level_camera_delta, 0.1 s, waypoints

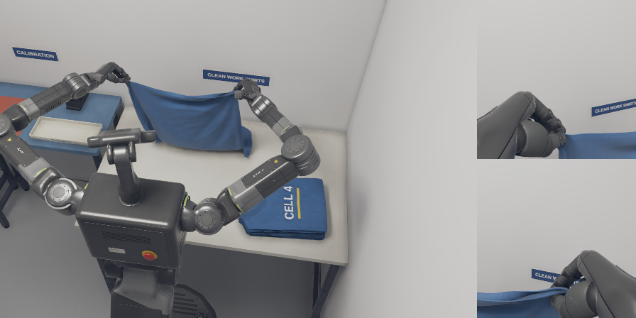R 31 1206 1369, -55 71 44, 18 -41 89, 0, tips 12 43 122, 17 53 125, 4 54 126, -12 47 122, -27 49 110. L -394 1205 1427, 65 71 27, -7 41 -91, 0, tips 15 -42 125, 20 -53 126, 6 -49 126, -12 -47 122, -28 -49 109. Base. Camera 2444, 3 76 65, 100 -4 0

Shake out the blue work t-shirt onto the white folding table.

R496531470497497499500t507524488i503482492m501490495r500501500l500501500 L496531471494506506501t503467483i499520491m499510494r500500500 B500500500
